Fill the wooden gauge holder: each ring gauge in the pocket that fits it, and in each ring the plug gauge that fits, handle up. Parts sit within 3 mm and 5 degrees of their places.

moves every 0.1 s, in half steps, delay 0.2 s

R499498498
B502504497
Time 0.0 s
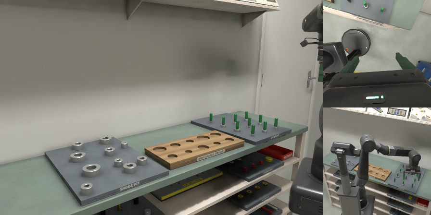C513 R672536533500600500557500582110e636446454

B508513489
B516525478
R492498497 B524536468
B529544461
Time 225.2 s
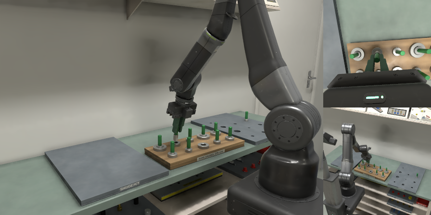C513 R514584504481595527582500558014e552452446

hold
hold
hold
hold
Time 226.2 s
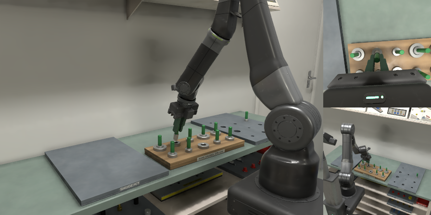C513 R514584505483596524582500558014e552452446

R496504502480500486500
R498502503485500490500
hold
hold
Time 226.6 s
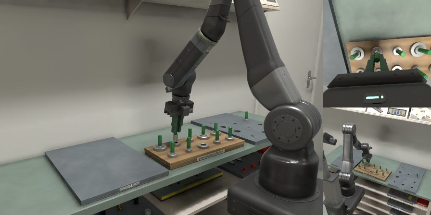C513 R513585505491599512582500558014e549454450

R501498498500500500500
hold
R501498498
hold
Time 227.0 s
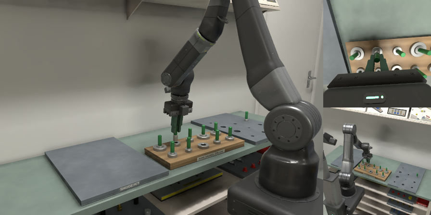C513 R513585506492599511581500558014e549455451

R501502498
R501508498
R501510498
R501510498
R501510498
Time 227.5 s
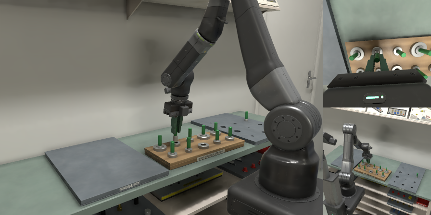C513 R513587506492599512582500558014e548455451

R501510498
R501510498
R501510498
R503510500
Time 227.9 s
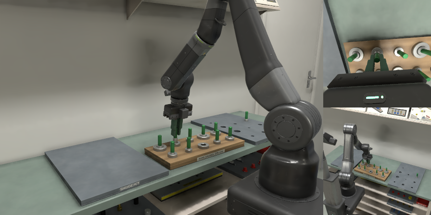C513 R513589505492599512582500558014e546456453

R503510500
R501510498
R501510498
hold
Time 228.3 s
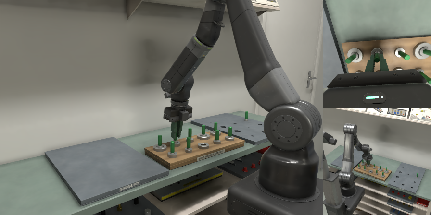C513 R513592506492599512582500558014e545457454

R501498498
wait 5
R501498498500500500512
hold
hold
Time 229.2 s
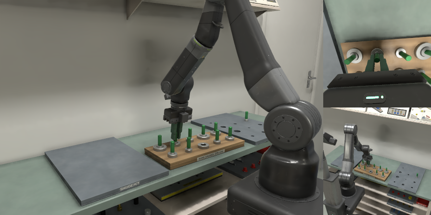C513 R513592505492599512582500558014e544458454

hold
hold
R503492500
R503480500
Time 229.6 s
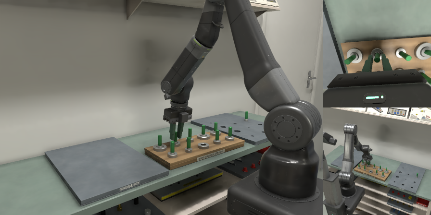C513 R513592505492599512582500558026e544458454

R503460500
R503444500500500500503
R515444510
R529456528
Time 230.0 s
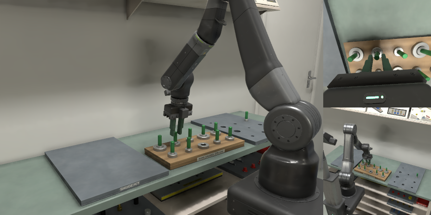C513 R513583506492599512581500558026e549454450

R551474549
R571488565
R582496575
R585500577
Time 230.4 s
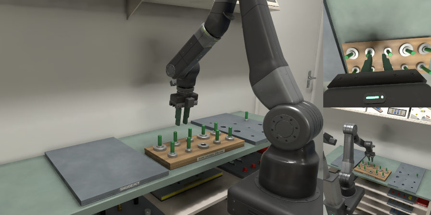C513 R523578515492599511581500558029e556452452

R585500577
R585498577
R583498576
R583500576
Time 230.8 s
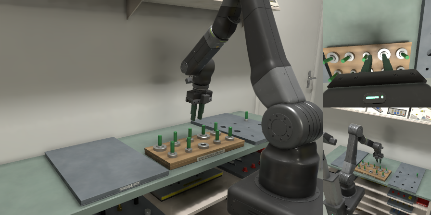C513 R541578532492599511581500558029e562455462

R583500576
R585498577
R583498576
R583498576
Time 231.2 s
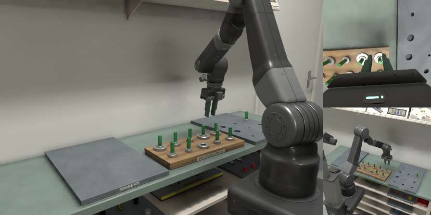C513 R559579549492599511581500558029e569459473

R583500576
R583500576
R583498576
R583498573
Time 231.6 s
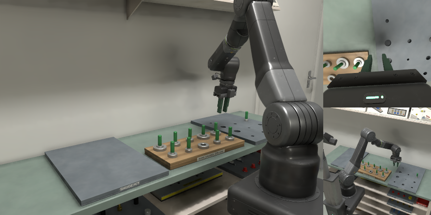C513 R577579566492599511581500558029e576466485

R583498573
R582498575
R583498576
R582498575
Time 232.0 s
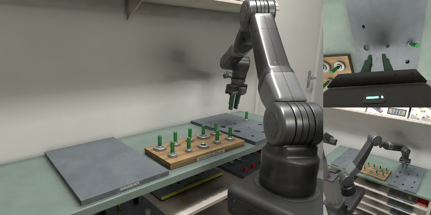C513 R595579583492599511581500558029e585475496

R576500569
R568504560
R552512547
R537522534
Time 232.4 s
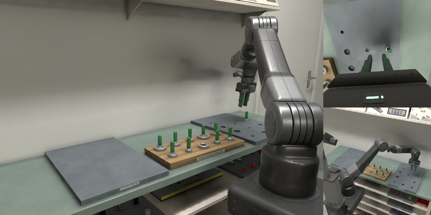C513 R613580599492599511581500558029e593489507

R522524518
R510518507
R502510501
hold
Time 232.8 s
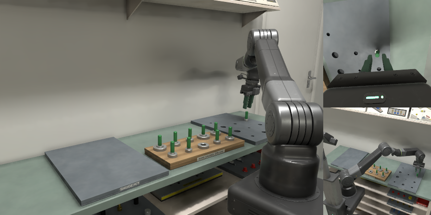C513 R617584603492599511581500558029e596497512

hold
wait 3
R498496496
hold
hold
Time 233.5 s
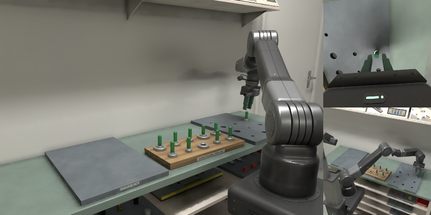C513 R617585603492599511581500558029e596497512

hold
R500508497
R498520496
R498536496
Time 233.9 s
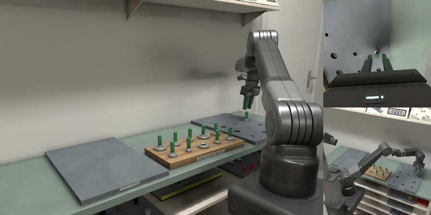C513 R617585603492599511581500558029e596497512

R500544497
R500538497
R501522496
R501508496
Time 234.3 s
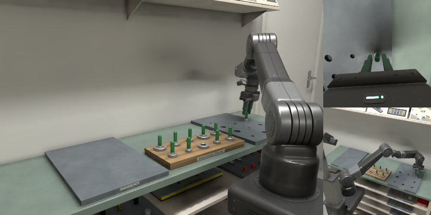C513 R616594603492599511581500558029e596501514

R500502497
hold
R500498497500500500471
hold
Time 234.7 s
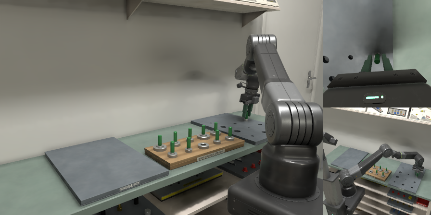C513 R616595603492599511581500558029e596501514

hold
hold
hold
hold
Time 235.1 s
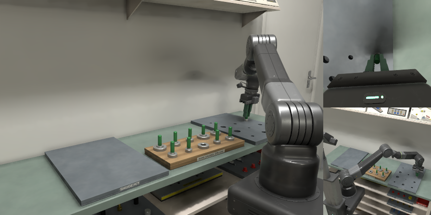C513 R616595603492599511581500558014e596501514

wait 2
R500488497
R500476497
R500460497
R498448496
R492432487
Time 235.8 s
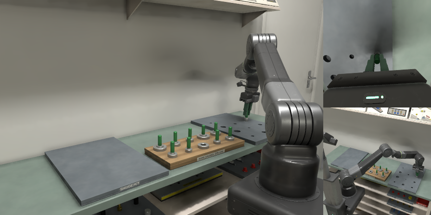C513 R616590603492599511582500558014e596499513

R482424473
R468424452
R454436433
R443452421
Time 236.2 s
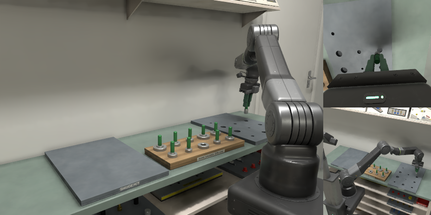C513 R613577598492599512581500558014e593488506

R436466413
R434478409
R436486408
R436492408
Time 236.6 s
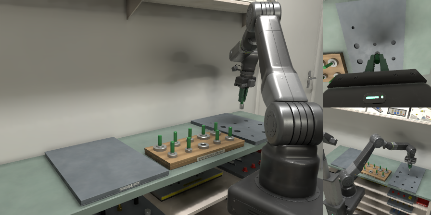C513 R600569580492599512582499558014e587471491

R434494407
R433496408
R433498408
R434498409
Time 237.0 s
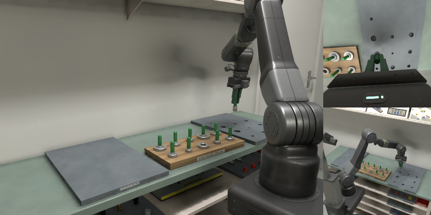C513 R584568559492599512582499558014e581460477

R434498407
R434498407
R434496407
R434496409499500502500
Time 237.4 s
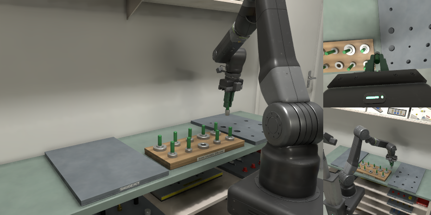C513 R569569539493599512582499558014e576452462

R434498409
R433502408
R434506407
R436514410
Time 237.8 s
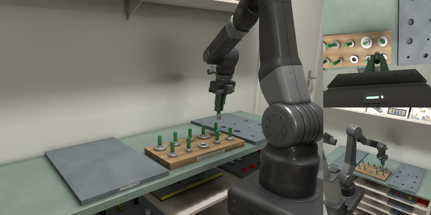C513 R557569522492599512582500558014e573448448

R440524416
R448536429
R459546444
R474550467
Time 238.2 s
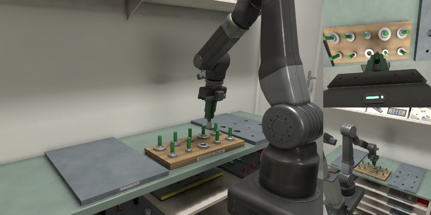C513 R544574505492599512582500558014e570446441

R487546484
R496534492
R501522496
R501508498
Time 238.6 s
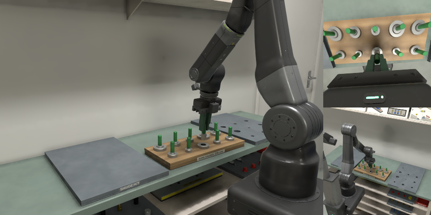C513 R540583500492599511582500558014e564448445

R500502500
hold
hold
hold
hold
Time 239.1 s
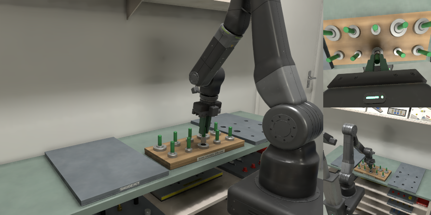C513 R540585500492599511582500558014e563449447

hold
R502500501
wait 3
R501500498
R501504498
R501508498
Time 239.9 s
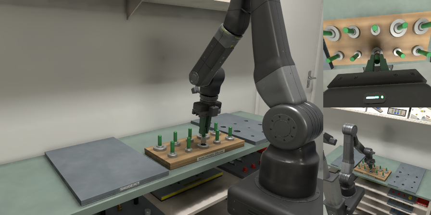C513 R540585500492599511582500558014e563449447

R500510500
R500510500
R501508498
R501508498
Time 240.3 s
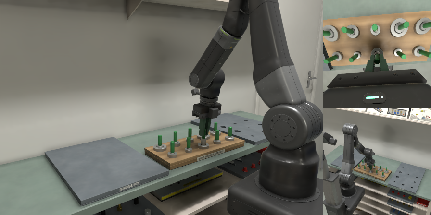C513 R540587500492599511582500558014e561450449

R500510500
R500510500
R501508498
R501508498
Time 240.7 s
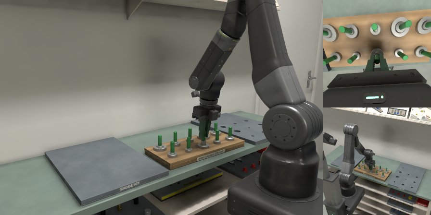C513 R540589500492599511582500558014e560451450

R501508498
R500510500
R500510500
R501506498
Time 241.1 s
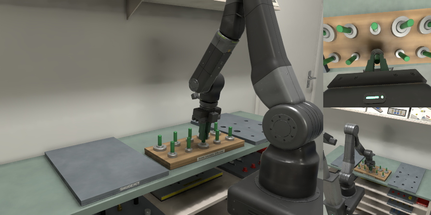C513 R540592500492599511582500558014e558452452

hold
hold
R501502498500500500512
hold
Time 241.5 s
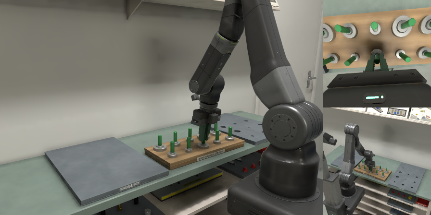C513 R540592500492599511582500558014e558452453

hold
hold
hold
hold
R500494500
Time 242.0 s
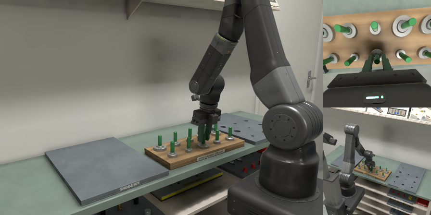C513 R540593500492599511582500558026e558452453

R500486500
R501470498
R501452498
R506438492500500500540
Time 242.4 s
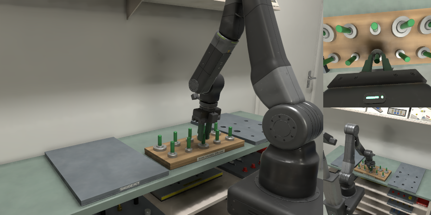C513 R540590500492599511582500558026e560451450

R513432482500500500540
R523434467500500500540
R534438453500500500540
R538444446500500500540
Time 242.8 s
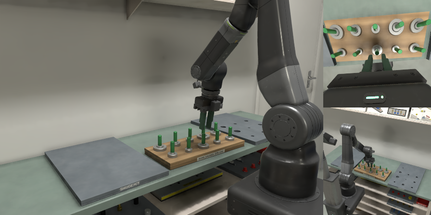C513 R544574495492599512582500558051e570445437

R536454449500500500540
R529464459498500499540
R522472469498500499540
R516478477500500500540
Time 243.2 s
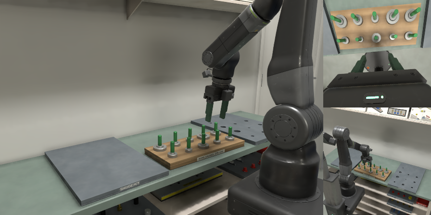C513 R551565486492599511582500558074e584443421

R510486485500500500525
R506492492
hold
hold
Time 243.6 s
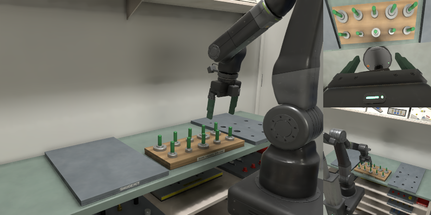C513 R553562483492599512582500558106e589443415

hold
hold
hold
hold
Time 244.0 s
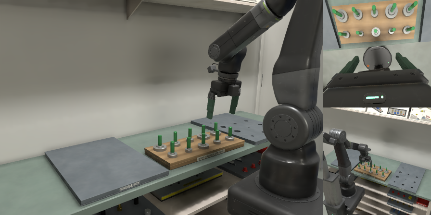C513 R553562483492599511582500558110e589443415

hold
hold
hold
hold
